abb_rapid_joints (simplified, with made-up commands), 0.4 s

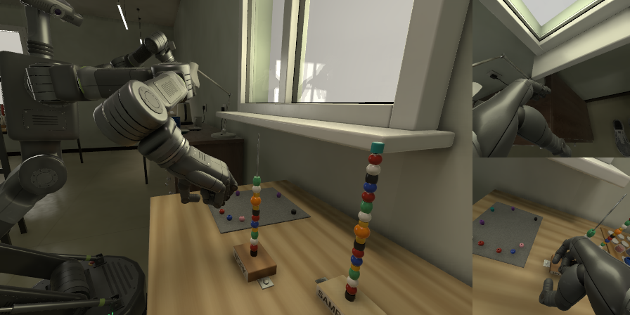R joints 99 41 101 90 -58 -100 -94, 221 -681 120, 17 27 -95, 85 -52 0, 17, tips 17 24 106, 17 69 107, 7 44 74, -10 41 63, -21 39 59. L joints 116 3 -80 82 73 -97 77, 497 -86 362, 0 0 -100, -100 0 0, 96, tips 15 12 123, 21 -106 124, 4 -106 125, -13 -107 122, -28 -104 102. Torso joints 243. Camera -2 -1010 315, 65 72 -25, 74 -67 2
T_ROB_R: MoveAbsJ [98.6,41.2,101.0,90.4,-58.5,-99.5,-94.4], v10, fine, tool0;
T_ROB_R: g_MoveTo 17.2;
T_ROB_R: Set_thumb [17.3,24.2,106.3];
T_ROB_R: Set_index [17.1,69.0,107.2];
T_ROB_R: Set_middle [6.5,43.8,73.7];
T_ROB_R: Set_ring [-9.8,41.2,62.9];
T_ROB_R: Set_little [-21.1,39.2,58.6];
T_ROB_L: MoveAbsJ [116.4,3.1,-80.1,82.2,73.4,-96.5,76.9], v10, fine, tool0;
T_ROB_L: g_MoveTo 96.0;
T_ROB_L: Set_thumb [15.1,12.0,123.1];
T_ROB_L: Set_index [21.1,-105.7,124.2];
T_ROB_L: Set_middle [4.0,-106.2,125.3];
T_ROB_L: Set_ring [-12.5,-106.9,121.6];
T_ROB_L: Set_little [-28.1,-104.4,102.2];
Set_torso [243.0];

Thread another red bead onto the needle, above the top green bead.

T_ROB_R: MoveAbsJ [97.7,26.6,108.0,102.1,-55.6,-95.7,-100.0], v300, fine, tool0;
T_ROB_R: g_MoveTo 17.6;
T_ROB_R: Set_thumb [17.3,24.6,106.3];
T_ROB_R: Set_index [17.0,69.1,107.1];
T_ROB_R: Set_middle [6.6,44.0,73.4];
T_ROB_R: Set_ring [-9.8,41.2,65.2];
T_ROB_R: Set_little [-20.8,39.2,59.1];
